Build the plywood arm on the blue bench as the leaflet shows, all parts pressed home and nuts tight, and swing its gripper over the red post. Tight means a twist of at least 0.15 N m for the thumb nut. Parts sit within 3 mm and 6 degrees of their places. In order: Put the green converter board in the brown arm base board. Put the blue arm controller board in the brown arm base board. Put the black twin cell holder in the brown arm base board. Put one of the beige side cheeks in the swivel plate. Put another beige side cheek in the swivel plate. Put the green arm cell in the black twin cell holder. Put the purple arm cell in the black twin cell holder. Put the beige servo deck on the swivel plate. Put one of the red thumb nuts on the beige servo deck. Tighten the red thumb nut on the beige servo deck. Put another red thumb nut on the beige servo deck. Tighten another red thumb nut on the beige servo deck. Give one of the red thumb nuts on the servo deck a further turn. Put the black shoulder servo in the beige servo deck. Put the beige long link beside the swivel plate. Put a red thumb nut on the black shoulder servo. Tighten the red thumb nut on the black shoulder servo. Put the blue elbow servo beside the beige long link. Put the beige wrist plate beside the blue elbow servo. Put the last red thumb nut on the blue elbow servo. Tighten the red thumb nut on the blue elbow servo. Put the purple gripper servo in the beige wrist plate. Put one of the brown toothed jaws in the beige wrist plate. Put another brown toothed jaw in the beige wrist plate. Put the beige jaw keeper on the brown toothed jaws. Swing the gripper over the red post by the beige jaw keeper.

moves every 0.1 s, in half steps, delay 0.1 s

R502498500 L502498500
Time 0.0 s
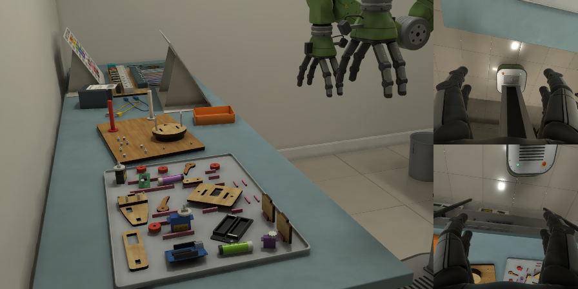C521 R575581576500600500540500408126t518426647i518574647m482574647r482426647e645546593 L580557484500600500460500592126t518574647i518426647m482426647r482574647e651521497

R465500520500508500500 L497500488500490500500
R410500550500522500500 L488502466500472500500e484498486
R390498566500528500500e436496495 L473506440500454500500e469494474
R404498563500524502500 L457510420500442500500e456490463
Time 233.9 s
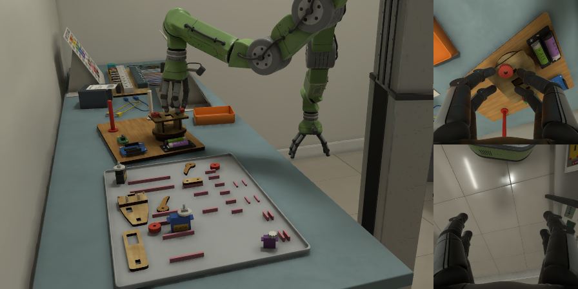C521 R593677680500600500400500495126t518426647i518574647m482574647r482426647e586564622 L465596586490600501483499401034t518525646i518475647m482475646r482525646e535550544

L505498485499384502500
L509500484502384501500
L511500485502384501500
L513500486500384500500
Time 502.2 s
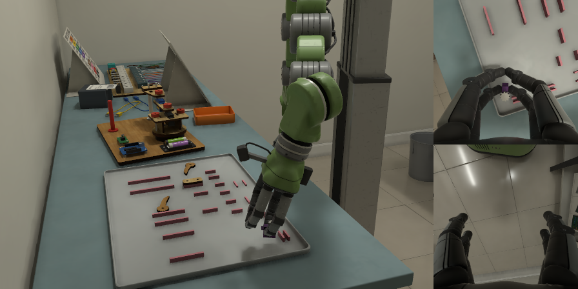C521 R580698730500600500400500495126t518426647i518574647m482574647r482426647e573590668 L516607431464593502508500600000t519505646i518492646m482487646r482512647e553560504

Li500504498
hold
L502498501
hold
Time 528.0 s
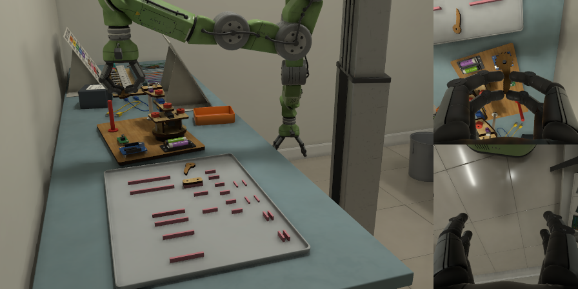C521 R580698730500600500400500495126t518426647i518574647m482574647r482426647e573590669 L434575553497600499401497490007t519512630i518489630m482490630r482508630e509536560

L497498628501490503500e499498556
L506498630502488501500t500497498i500503499m500503499e501502555
L513498628502488501500e501506555
L520498627501488503500e506502555
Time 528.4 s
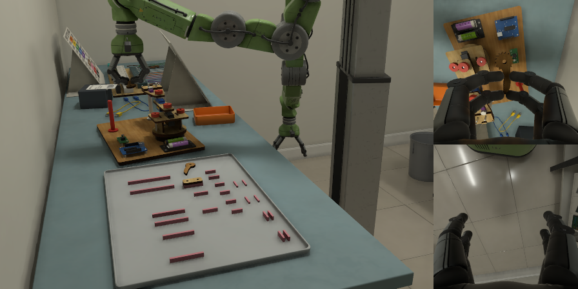C521 R580698730500600500400500495126t518426647i518574647m482574647r482426647e573590668 L434575581496600498402496481007t519512630i518489630m482490630r482508630e509536572

L522500626501486503500e509498554
L522498626502486501500
L517498624502486501500
L505502612501486503500
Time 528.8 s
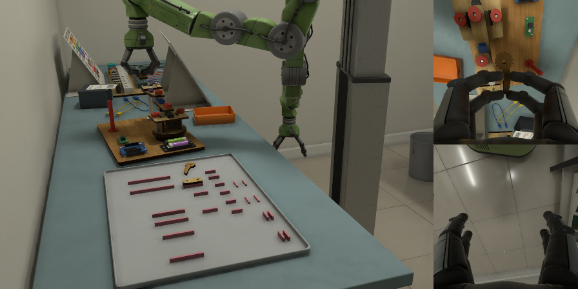C521 R580698730500600500400500495126t518426647i518574647m482574647r482426647e573590668 L438574608495600498404495472007t519512630i518489630m482490630r482508630e510536584

L495510594501488503500
L493522565
L494534537504498502500
L499534513
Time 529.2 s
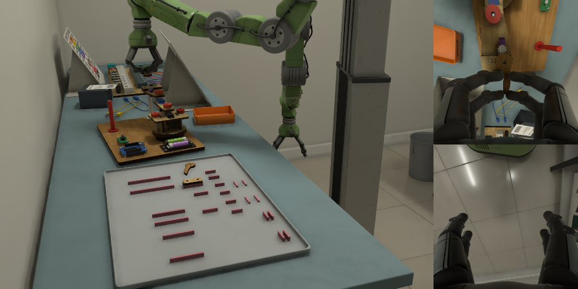C521 R580698730500600500400500495126t518426647i518574647m482574647r482426647e573590668 L437578627495600497407494465007t519512630i518489630m482490630r482508630e507536595

L500524500502500501500
L502512496
hold
hold
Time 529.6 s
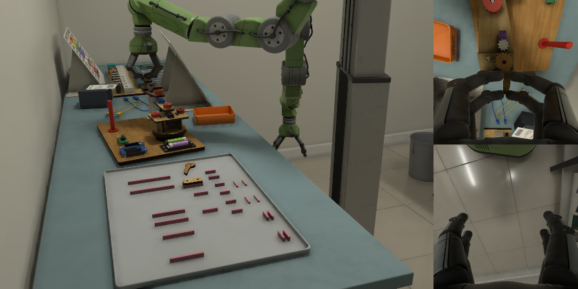C521 R580698730500600500400500495126t518426647i518574647m482574647r482426647e573590668 L437583628495600498407494465007t519512630i518489630m482490630r482508630e507540596

hold
hold
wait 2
L502500495
hold
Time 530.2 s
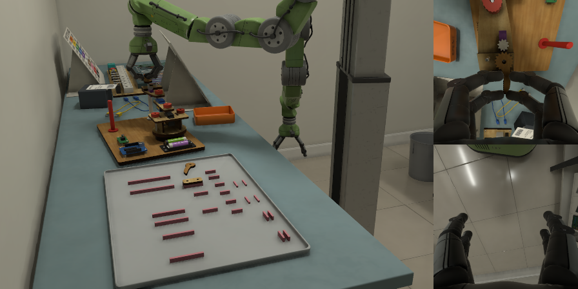C521 R580698730500600500400500495126t518426647i518574647m482574647r482426647e573590668 L437583628494600498407494465007t519512630i518489630m482490630r482508630e507540596

L502498495
hold
hold
L501502498
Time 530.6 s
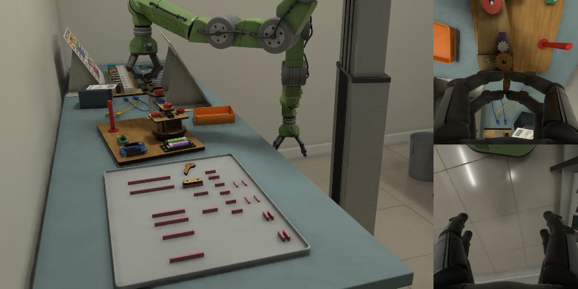C521 R580698730500600500400500495126t518426647i518574647m482574647r482426647e573590668 L437583627494600498407494465007t519512630i518489630m482490630r482508630e507540595

L501506498
L502506496
L503504497
L503504497
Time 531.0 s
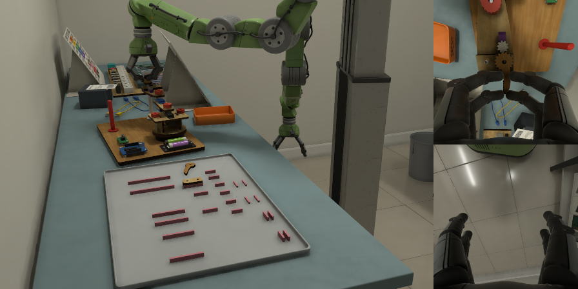C521 R580698730500600500400500495126t518426647i518574647m482574647r482426647e573590668 L437584627494600498407494465007t519512630i518489630m482490630r482508630e507541595

L502506496
L502506496
L502506496500498500500
hold
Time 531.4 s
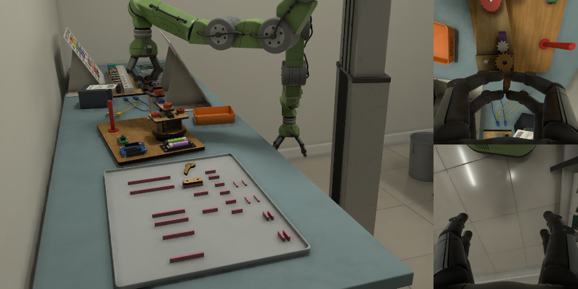C521 R580698730500600500400500495126t518426647i518574647m482574647r482426647e573590668 L437585627494600498407494465007t519512630i518489630m482490630r482508630e507541595

L503504497500500500500
hold
L503500497
hold
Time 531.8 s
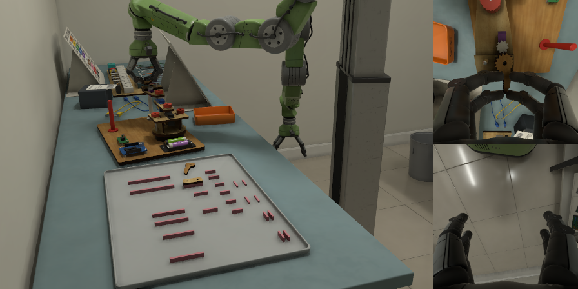C521 R580698730500600500400500495126t518426647i518574647m482574647r482426647e573590668 L437585627495600497407494465006t519512629i518490629m482490630r482508631e507542595

hold
hold
L501496498500500504500
L501496498500500511500
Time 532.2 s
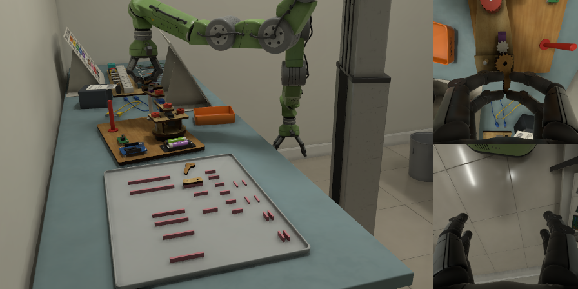C521 R580698730500600500400500495126t518426647i518574647m482574647r482426647e573590668 L437585627494600497407494465006t519512629i518490629m482490630r482508631e507542595

L503494499500500515500
L504492500498500519500
L504492500498500519500
L503494499497500521500
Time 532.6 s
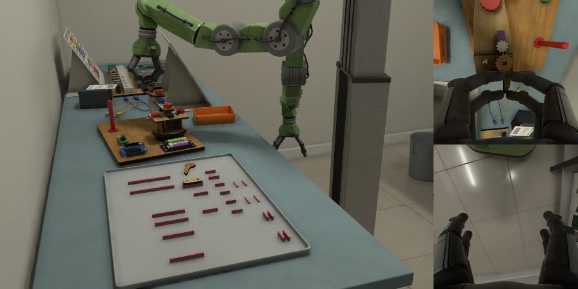C521 R580698730500600500400500495126t518426647i518574647m482574647r482426647e573590668 L437584627483598496408483465006t519512629i518490630m482490630r482508631e511546595

L503496499497500521500
L503498499498500519500
L503498499500500515500
L503500497500502511500
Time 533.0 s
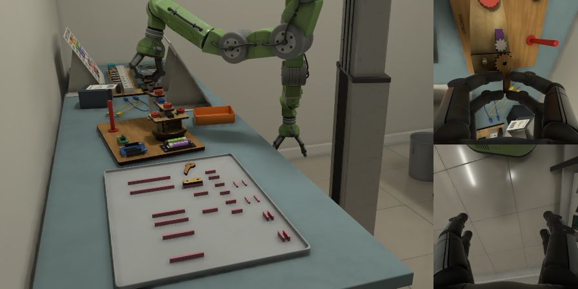C521 R580698730500600500400500495126t518426647i518574647m482574647r482426647e573590668 L436584628469595495411470465006t519512629i518490630m482490630r482508631e517552594

L503500499499500508500
L503500499
hold
hold
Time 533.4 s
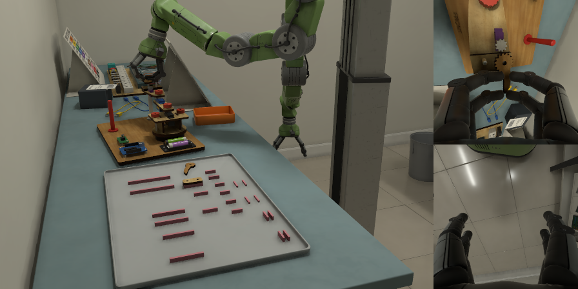C521 R580698730500600500400500495126t518426647i518574647m482574647r482426647e573590668 L436584628465593494413465465006t519512629i518490630m482490630r482508631e519554594

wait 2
L502498496498502505500
L502498496496502509500
L501500498497502507500
L501500498
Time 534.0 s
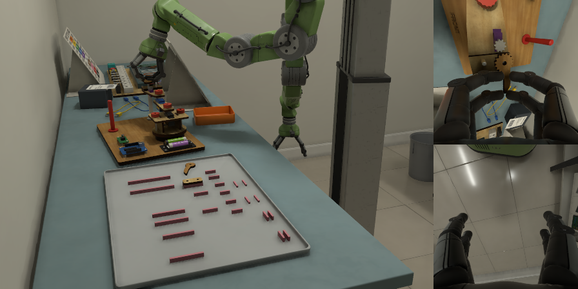C521 R580698730500600500400500495126t518426647i518574647m482574647r482426647e573590668 L436584627462592493414462467006t519512629i518490630m482490630r482508631e521555594

L501502498
L502504496
L503504497
L503504497
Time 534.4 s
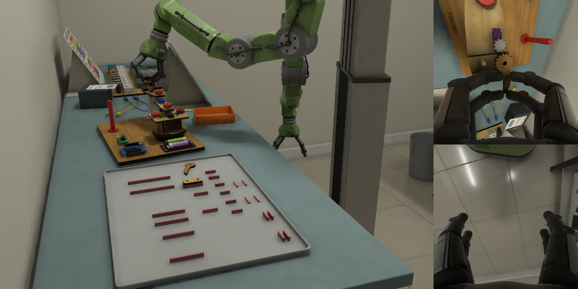C521 R580698730500600500400500495126t518426647i518574647m482574647r482426647e573590668 L436584627461592493414461467006t519512629i518490630m482490630r482508631e521556594

L501504498
L501502498
hold
hold
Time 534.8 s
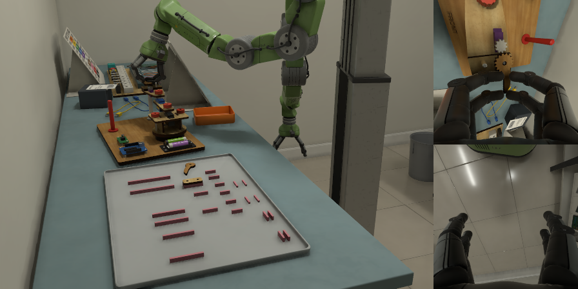C521 R580698730500600500400500495126t518426647i518574647m482574647r482426647e573590668 L436585627461592493414461467006t519512629i518490630m482490630r482508631e521556594

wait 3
L501500498504498495500
L501502498506498492500
L501502498506500487500
L501502498507500485500
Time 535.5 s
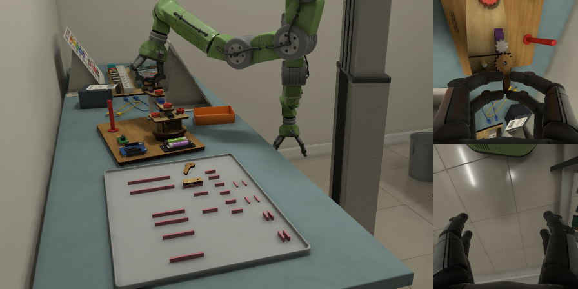C521 R580698730500600500400500495126t518426647i518574647m482574647r482426647e573590668 L436586627464593495413464466006t519512629i518490630m482490630r482508631e520556594

L501502498
hold
hold
Lt500498499i500502499m500503499r500496497
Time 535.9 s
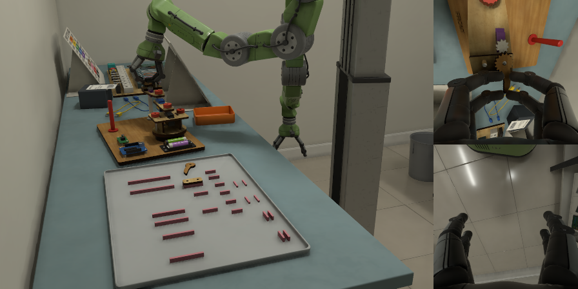C521 R580698730500600500400500495126t518426647i518574647m482574647r482426647e573590668 L436586628470595497411471465006t519512629i518490630m482490630r482508631e518554594

Lt500499500i500501500m500501500r500499499
Lt500501500i500499500m500499500r500501500
Lt500502500i500498500m500498500r500502500
Lt500503500i500497500m500497500r500502500
Lt500503500i500496500m500497500r500503500
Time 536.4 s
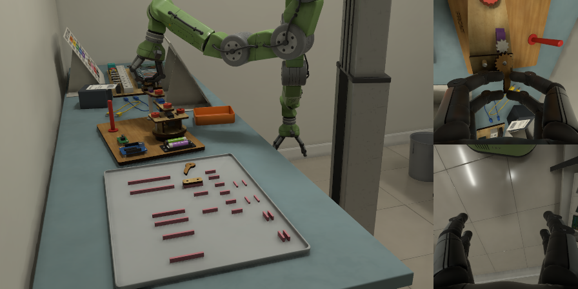C521 R580698730500600500400500495126t518426647i518574647m482574647r482426647e573590668 L436586628470595497411471465007t519513629i518489629m482490630r482509631e518554594

Lt500505500i500493501m500494500r500507500
Lt500503500i500491502r500508500
Lt500502501i500491503
Li500491503m500498500
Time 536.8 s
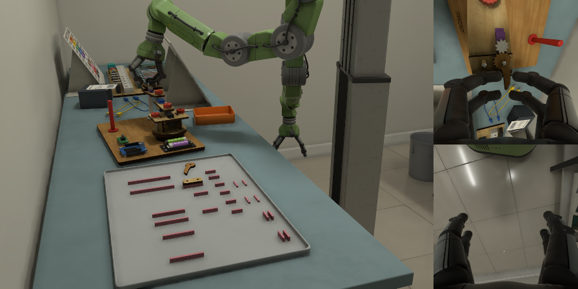C521 R580698730500600500400500495126t518426647i518574647m482574647r482426647e573590668 L436586628470595497411471465015t519518630i518486628m482484630r482515631e518554594

Li500492503
Li500492503
L503502497i500492504
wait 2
L503496497i500493504
L503490497501500498500
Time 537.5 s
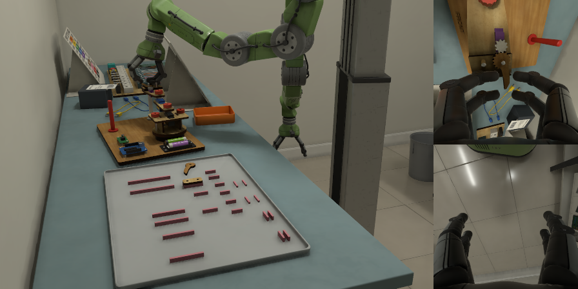C521 R580698730500600500400500495126t518426647i518574647m482574647r482426647e573590668 L436586628470595497411471465020t519518631i518482629m482483630r482518631e518553594

L501482498502500490500i500494504
L499474497501500483500
L498470499503502479500i500503499
L499474497503502479500i500506497
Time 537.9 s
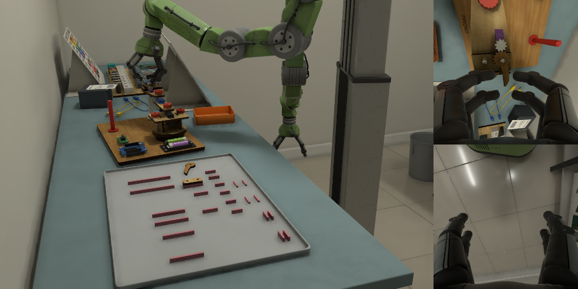C521 R580698730500600500400500495126t518426647i518574647m482574647r482426647e573590668 L436582627476597498409477465026t519518631i518475634m482483630r482518631e514549594

L500474496501500478500
L501474498501500478500
L501478498502500481500
L499482497503500484500i500501500
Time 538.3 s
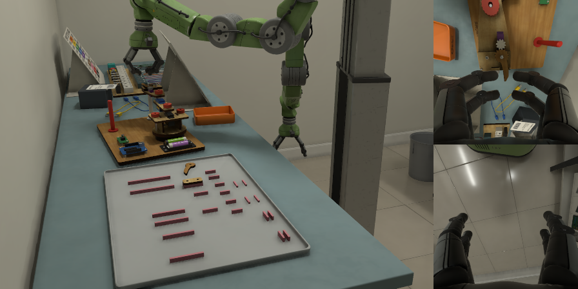C521 R580698730500600500400500495126t518426647i518574647m482574647r482426647e573590668 L436577628492600499406492465021t519518631i518481631m482482630r482518631e507538595

L502488496
hold
hold
hold
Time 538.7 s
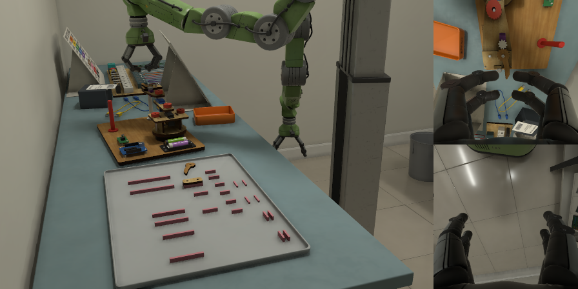C521 R580698730500600500400500495126t518426647i518574647m482574647r482426647e573590668 L436575627499600500406500465020t519518631i518482631m482482630r482518631e504533595

hold
L510500474500484500500t500502500i500499500m500498500r500501500
Re501500498 L519498447500464500500e522506470
L525498424500446500500t500501500e533504456
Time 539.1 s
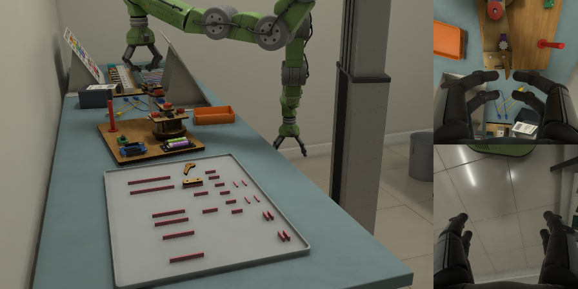C521 R580698730500600500400500495126t518426647i518574647m482574647r482426647e573590668 L437575626499600500408499462020t519518631i518482631m482482630r482518631e505534594

Re500500500 L525498410501436498500e533496451
L516498406501430498500e524498452
L502500407501430498500e512498457
L489498407498430499500e500496461
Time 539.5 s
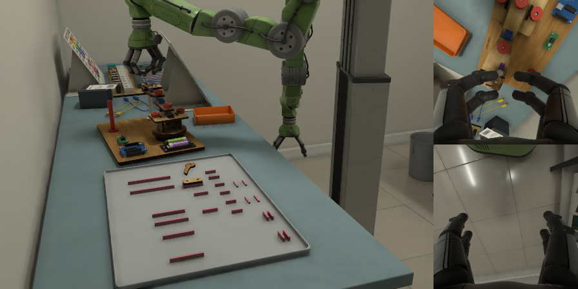C521 R580698730500600500400500495126t518426647i518574647m482574647r482426647e573590668 L441575609499600501433500426022t519519631i518481631m482481630r482519631e512535585

L483500407498430499500e493498462
L483498405501430498500e491494461
Re500506496 L484498399500430500500e490494458
L489496392500432500500e493498457
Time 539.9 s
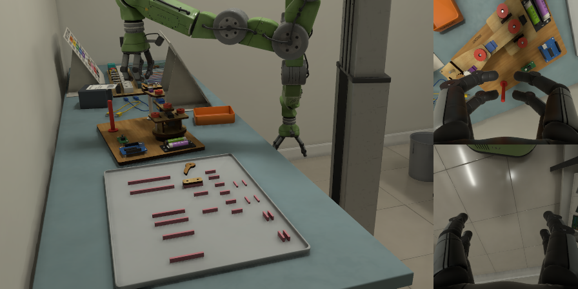C521 R580698730500600500400500495126t518426647i518574647m482574647r482426647e573589669 L438575589500600501478501402022t519519631i518481631m482481630r482519631e511534576

L493498387498432499500e494498454
L498496383498430499500e497496453
L504500379500430500500e499502449
L512500376500432500500e504500447
